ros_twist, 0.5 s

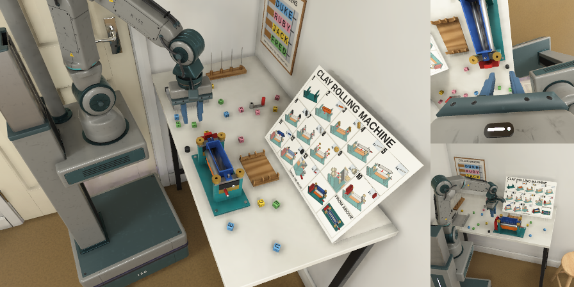R 288 -274 179, 1 -1 -100, -98 21 -1, 32. Camera 24 -933 796, 32 62 -72, 89 -46 0

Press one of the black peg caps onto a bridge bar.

twist: {linear: {x: -0.017, y: 0.073, z: -0.203}, angular: {x: 0.00, y: -0.01, z: -0.08}}
gripper: {position: 0.032}
